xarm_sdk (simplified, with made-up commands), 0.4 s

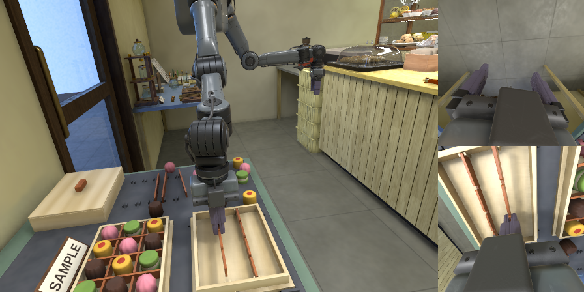R 134 -803 980, 1 -5 -100, -97 -25 0, 3. L 541 286 1037, 0 0 -100, 0 -100 0, 94. Base. Camera 231 -1260 1369, -16 91 -39, 99 14 -8
right.set_servo_cartesian([133.8, -803.3, 980.1, 180.0, -2.7, -75.5])
right.set_gripper_position(27)
left.set_servo_cartesian([541.2, 285.9, 1037.4, 180.0, 0.0, 0.0])
left.set_gripper_position(850)
base.move(0.0, 0.0, 0.0)

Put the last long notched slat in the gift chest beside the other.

right.set_servo_cartesian([131.7, -803.5, 980.0, 180.0, -2.7, -75.5])
right.set_gripper_position(0)
base.move(-0.1, 0.0, 0.0)
